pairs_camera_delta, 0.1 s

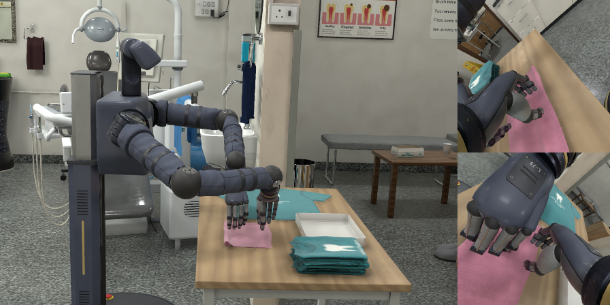R 114 245 2043, -4 98 21, -1 -21 98, 42, tips 15 19 124, 21 75 126, 4 75 125, -13 76 121, -28 78 109. L 7 243 2041, -4 98 21, -6 -21 98, 42, tips 15 -18 124, 21 -75 125, 4 -75 125, -13 -75 122, -28 -77 110. Base. Camera 705, 3 -98 -21

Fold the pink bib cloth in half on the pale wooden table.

R: position x=+0 y=+15 z=+4 rotation rx=+0.2 ry=-1.4 rz=-0.8 grip=+1 thumb thumb_x=+0 thumb_y=+0 thumb_z=+0 index index_x=+0 index_y=+0 index_z=+0 middle middle_x=+0 middle_y=+0 middle_z=+0 ring ring_x=+0 ring_y=+0 ring_z=+0 little little_x=+0 little_y=+0 little_z=+0 | L: position x=+0 y=+15 z=+2 rotation rx=-0.5 ry=+0.9 rz=-0.2 grip=+1 thumb thumb_x=+0 thumb_y=+0 thumb_z=+0 index index_x=+0 index_y=+0 index_z=+0 middle middle_x=+0 middle_y=+0 middle_z=+0 ring ring_x=+0 ring_y=+0 ring_z=+0 little little_x=+0 little_y=+0 little_z=+0
